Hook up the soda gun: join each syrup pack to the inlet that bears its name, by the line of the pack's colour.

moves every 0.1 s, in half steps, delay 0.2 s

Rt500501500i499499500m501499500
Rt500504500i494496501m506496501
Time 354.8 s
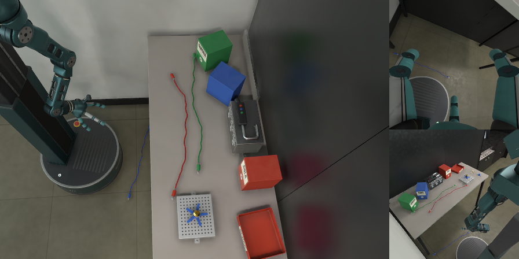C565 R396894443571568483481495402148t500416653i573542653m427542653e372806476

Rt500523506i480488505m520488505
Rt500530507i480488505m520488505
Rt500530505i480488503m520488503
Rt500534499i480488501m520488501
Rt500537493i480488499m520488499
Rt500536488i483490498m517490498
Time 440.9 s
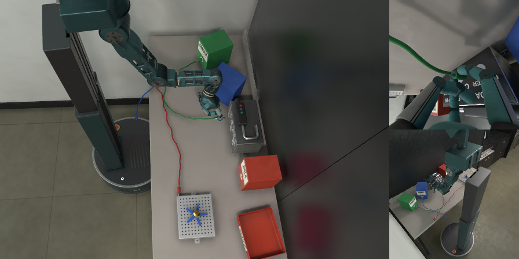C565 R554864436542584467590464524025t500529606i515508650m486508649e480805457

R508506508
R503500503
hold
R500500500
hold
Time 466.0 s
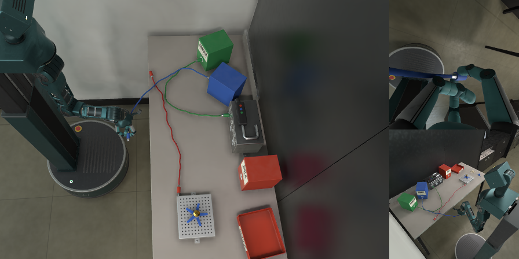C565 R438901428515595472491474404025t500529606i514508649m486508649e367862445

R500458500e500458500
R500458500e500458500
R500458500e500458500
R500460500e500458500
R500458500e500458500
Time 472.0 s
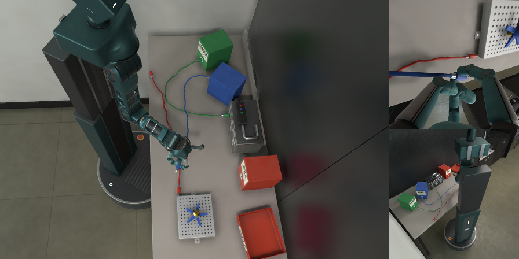C565 R507854370501594467450472418025t500529606i514508649m485508649e452813418

R532502508488466503500
R532502508487464505500
R534502508487464505500
R534502510486464504500
R534504510486464504500
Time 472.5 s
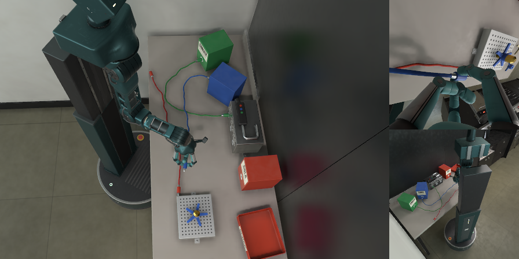C565 R515855372508591458476461411025t500529606i514508649m485508649e453813416

R532504508487462505500
R532502508489464505500
R534502508489464505500
R534502510487464505500
R532502510487464505500
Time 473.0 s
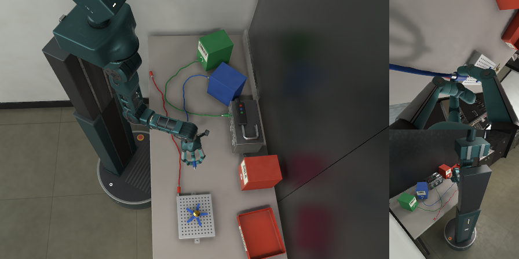C565 R524855374520586452508450414025t500529606i514508649m485508649e457813414

R532502510487464505500
R531504511487462505500
R531504511487462505500
R529502512487464505500
R529502512488464507500
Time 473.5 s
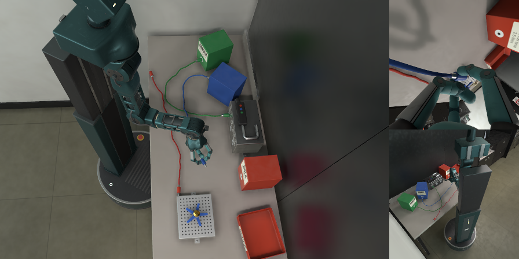C565 R533856376532581451538441429025t500529606i514508649m486508649e460813413

R528504514488464507500
R527506517489464509500
R527506519489464509500
R526504522490464508500
R523506523491464510500
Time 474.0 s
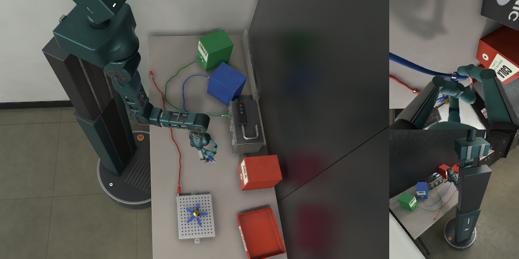C565 R541857380542578454563438452025t500529606i514508649m486508649e464812413

R523506525489464511500
R523508525489464511500
R522508526489464511500
R520506526490464513500
R520504528490466513500
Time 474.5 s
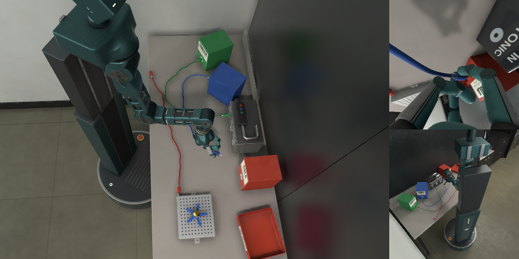C565 R548859387549579462579442482025t500529606i514508649m486508649e468812414

R520504526490468513500
R517504525492470512500
R515500520494476511500
R511500515495480509500
R506500510496486506500
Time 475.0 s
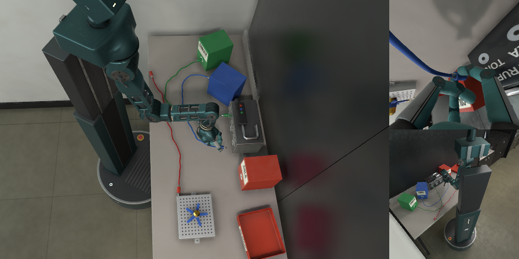C565 R553860394550581470587451512025t500529606i514508649m486508649e473811415

R505500507497492503500
hold
hold
hold
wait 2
R501504502505498502500
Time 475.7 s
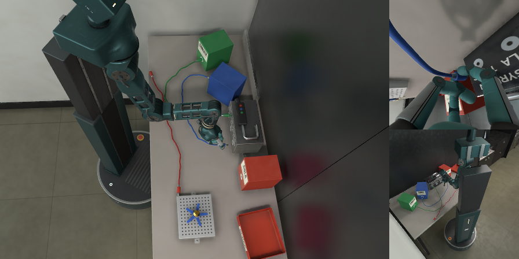C565 R554860396549583472587455520025t500529606i514508649m486508649e476810416

R504508505512498502500
R508514510522498500500
R512518512530496498500
R514520514534496499500
R514520514532496500500
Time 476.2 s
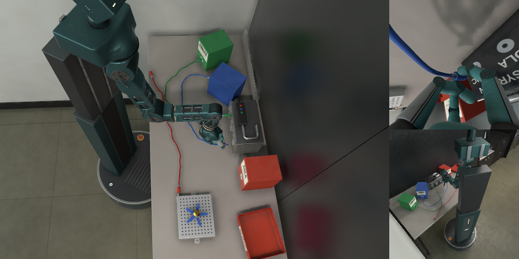C565 R555863398549585482587453517025t500529606i514508649m486508649e477810415

R514518514526496500500
R514516512520496500500
R512510508
R508504503
hold
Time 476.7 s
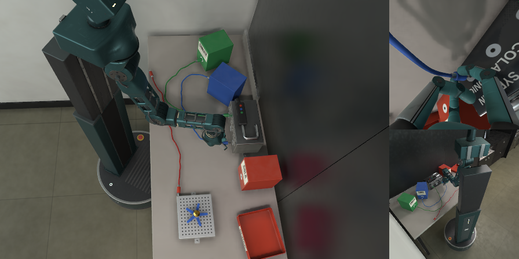C565 R559868402550587505586450508025t500529606i514508649m486508649e481809412

R500500500
R500500500
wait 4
R503500501
R505500502
R512498502
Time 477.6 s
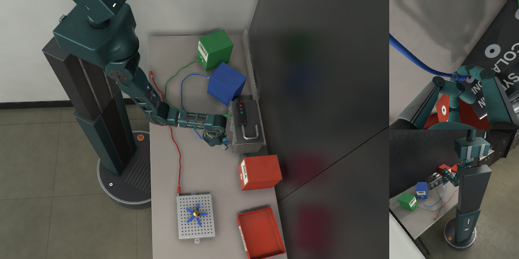C565 R560868402549587505586450508025t500529606i514508649m486508649e482808411

R513498501
R518500501
R519502503
R522498502
R526498500
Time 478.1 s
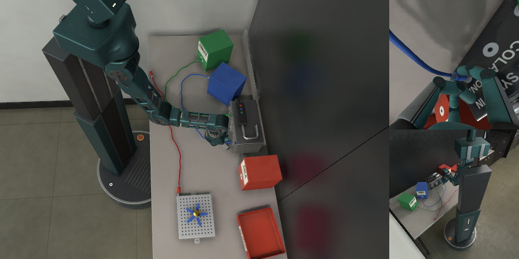C565 R563868403549587505587451508025t500529606i514508649m486508649e484807411

R527498502
R527498502
hold
R524498501t500500499
hold
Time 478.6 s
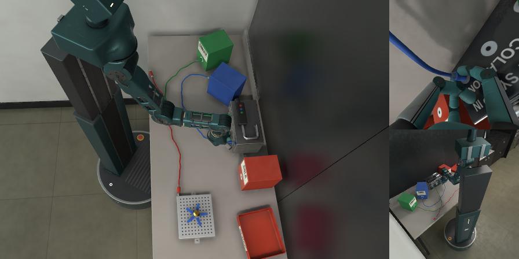C565 R565868403548587505587451508024t500529606i514508648m486508648e488806411

hold
hold
Rt500500501
hold
R513498501
R506498500
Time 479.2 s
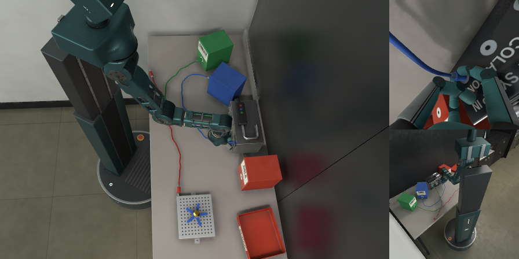C565 R566868403549587505587451508024t500529606i514508648m486508648e488805411

R502498499
R498498501
R498498501
hold
hold
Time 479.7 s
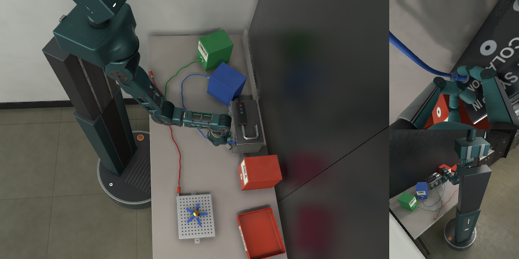C565 R565868403549587504586450508025t500529606i514508648m486508649e487806411

Ri508505498m492505498
hold
Ri508505498m492505498
Ri510506501m489506501
Ri505503504m495503504
Ri500500504m500500504
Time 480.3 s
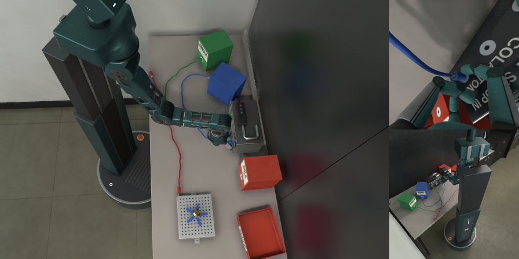C565 R565868403550587505586450508037t500529606i522513646m478513647e487806411

Ri497498503m503498503
Ri497499502m502499502
Ri499499502
hold
Rm501500501
hold
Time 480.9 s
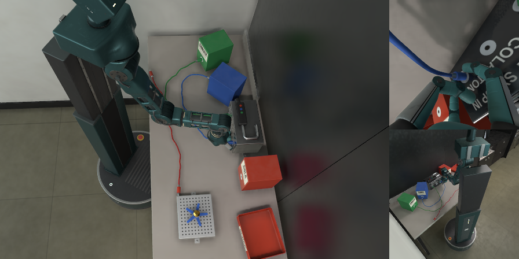C565 R565868403549587505586450508040t500529606i524514652m476514652e487806411

hold
R497496499
R493490499
R488482496500502500500
R482476492499506498500
R472476486500512496500
R466478480500518496500
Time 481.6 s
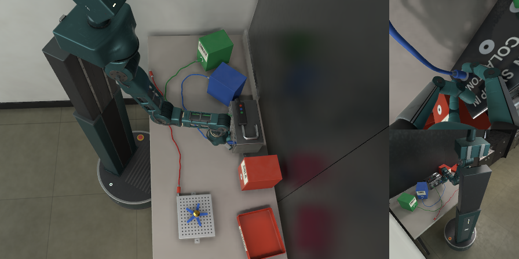C565 R564866403550587504586450508039t500529606i524514652m476514653e485807411

R462486472500526496500
R460494467500532494500
R459500463500536494500
R460502462500538496500
R460504462501538497500
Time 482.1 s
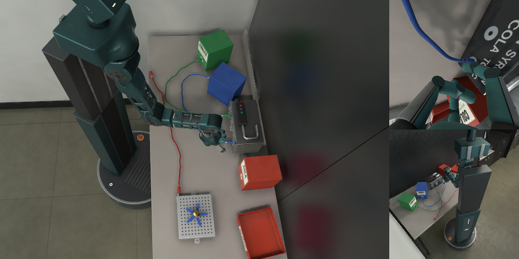C565 R555861396553585494584447491039t500529606i524514652m476514653e475810411

R458504461502538499500
R458504461500538500500
R459504463501536502500
R459504463501536502500
R458504461501538502500
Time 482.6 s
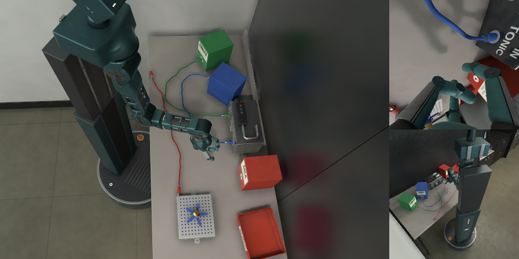C565 R544862386550583477575445463039t500529606i524514652m476514653e466812412

R460504460501538502500
R460504460501538502500
R458504461501538502500
R458504461500538500500
R459504463500536500500
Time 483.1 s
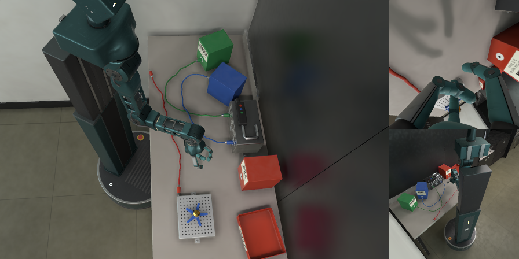C565 R533863375538584463559446439039t500529606i524514652m476514653e461813413

R459504463501536502500
R460504462501538502500
R460504460501538502500
R460506460501536502500
R460504460501536502500
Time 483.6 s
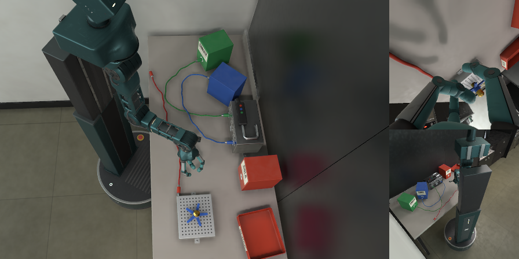C565 R521864365523585453535447422039t500529606i524514652m476514653e459813413

R461504464501536502500
R465504467498534501500
R471502473498528501500
R477502477500520500500
R485502485500514500500
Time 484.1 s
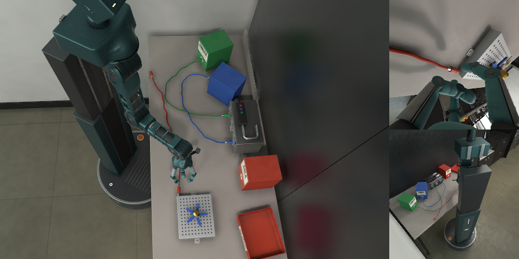C565 R510865355506586448508448415039t500529606i524514652m476514653e458813412

R492500490500508500500
hold
hold
hold
R500500500
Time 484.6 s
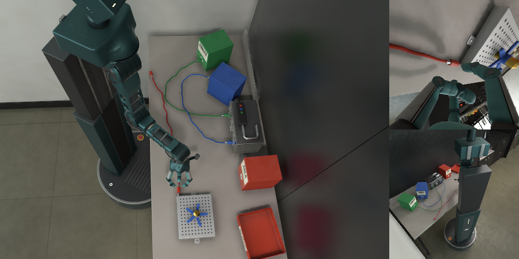C565 R506866351500586448498448414039t500529606i524514652m476514653e459813411

hold
hold
hold
R499510498501502502500
R500520496
R503532492500502500500
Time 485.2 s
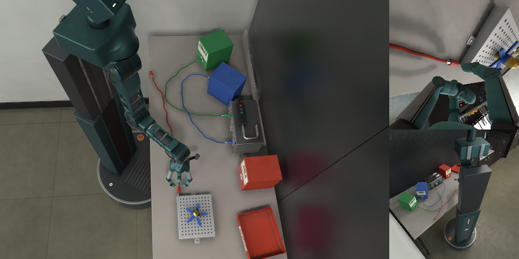C565 R506866351500586448499448414039t500529606i524514652m476514653e459813411

R503538492
R500536496
R499530498
R500522500
R500514500
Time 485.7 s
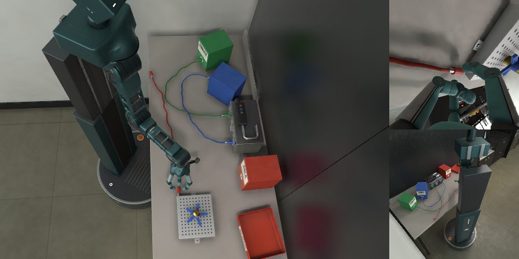C565 R507874349498586448498448414039t500529606i524514652m476514653e460813410

hold
hold
hold
R500500500500502500500
hold
hold
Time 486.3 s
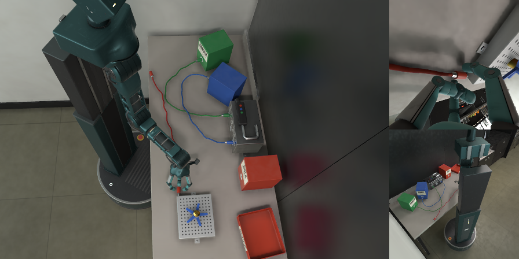C565 R507877349499586448498448414039t500529606i524514652m476514653e460813410

Ri492495500m508495500
Ri486492496m515492495
Ri483490491m518490491
Ri483490490m517490490
Ri483490489m517490489
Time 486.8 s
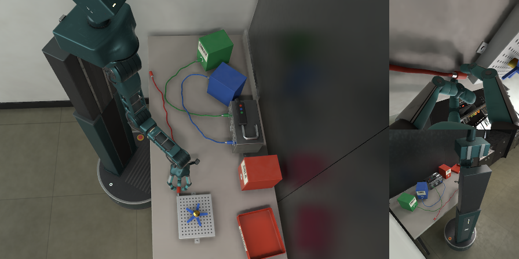C565 R507877349498586448497448414029t500529606i517510652m483510652e460813410

hold
hold
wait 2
R500494500
R500488500
R503478501498496501500
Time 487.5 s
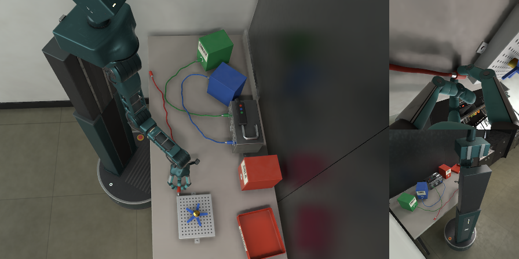C565 R507877349498586448497448414025t500529606i514508650m486508650e460813410

R505468502498494501500
R512464502499488503500
R520466502497482503500
R531472502496472506500
R536480502496466506500
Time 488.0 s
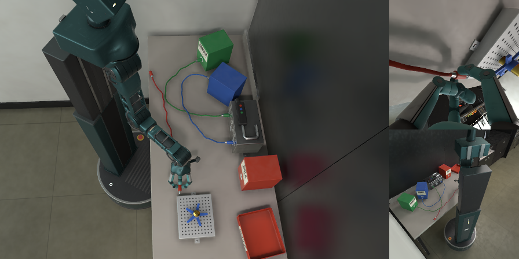C565 R508871349500585448501448415025t500529606i514508650m486508650e460813410

R539486501496464506500
R540488503496464506500
R540490503496464506500
R539490501496464506500
R539490501495462509500
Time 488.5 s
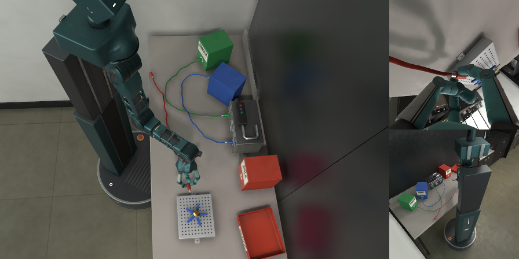C565 R518865350512583446529445421025t500529606i514508650m486508650e464812408

R541490500494462507500
R541492500496464506500
R541492500496464506500
R541490500494462507500
R539490501494462507500
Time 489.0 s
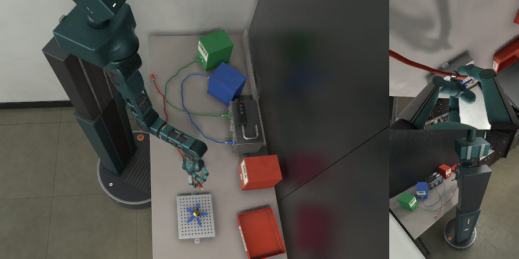C565 R529863350524582449556445439025t500529606i514508650m486508650e470811405

R539490501494462507500
R540492498494464507500
R542490498493464505500
R541490500493462505500
R539490501494462507500
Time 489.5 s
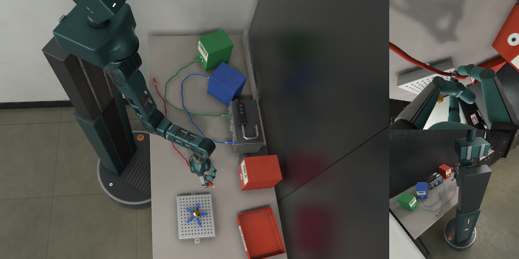C565 R540860350536582455577447465025t500529606i514508650m486508650e476809403

R540492498494464507500
R541492500493464505500
R541492500493462505500
R537490500495464504500
R534490499495468504500
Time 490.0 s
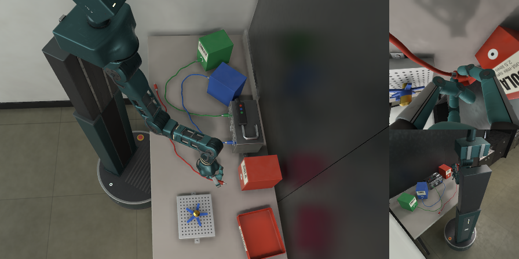C565 R551858351546582464586450496025t500529606i515508650m486508650e482807401

R530494498495474504500
R523496499495480504500
R515496500496486502500
R509496501498490501500
R504498500
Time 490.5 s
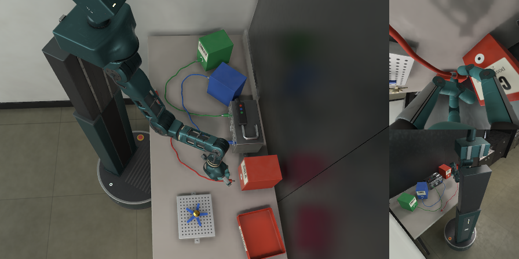C565 R560856351550582474586454522025t500529606i515508650m486508650e487804399

hold
hold
hold
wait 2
R504508505
R509520511500498500500
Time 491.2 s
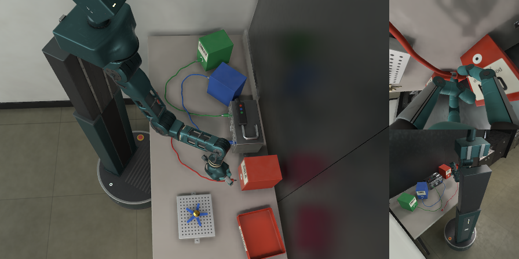C565 R561856351551582475585455526025t500529606i515508650m486508650e488804399

R517534521
R524544527500496500500
R524540527
R519532520
R514518512
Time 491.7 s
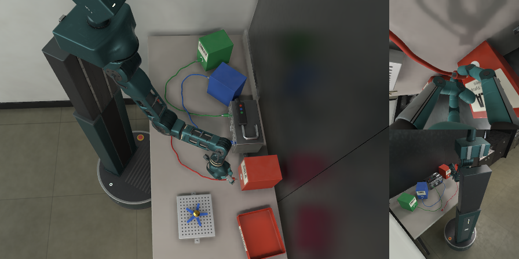C565 R565862355552582476585454527025t500529606i515508650m486508650e490803400

R509508505
hold
R501500502
hold
hold
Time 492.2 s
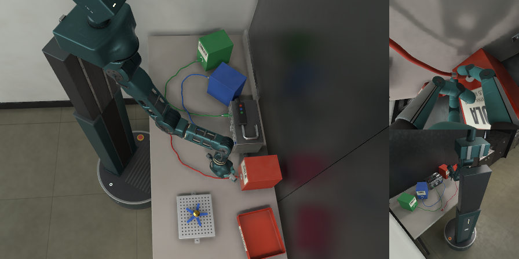C565 R568867357552582476585454527025t500529606i515508650m486508650e493802400

hold
R502502499
R506502500501500497500
R512500502
R514500503
R519500503
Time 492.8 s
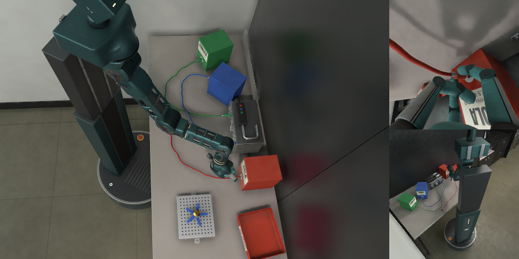C565 R569867358553582477584453527025t500529606i515508650m486508650e493802400

R520500502
R525498503
R527498502
R529498501
R527498502
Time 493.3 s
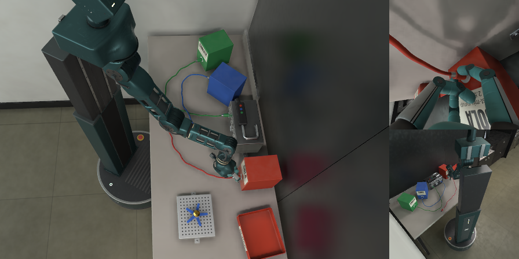C565 R573868358552582477584454527024t500529606i515508650m486508649e497799399

hold
hold
hold
hold
hold
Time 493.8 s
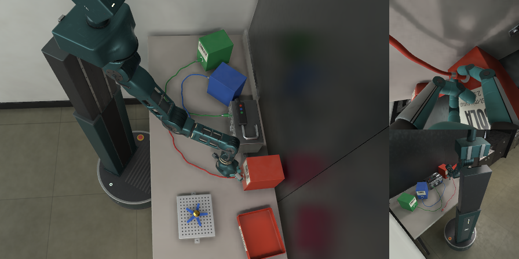C565 R575867359552582477584454527024t500529606i515508650m486508649e500797399

R504498500498498501500
R502498499499500503500
R498500501500500504500
R496500500500500504500
hold
R500500500
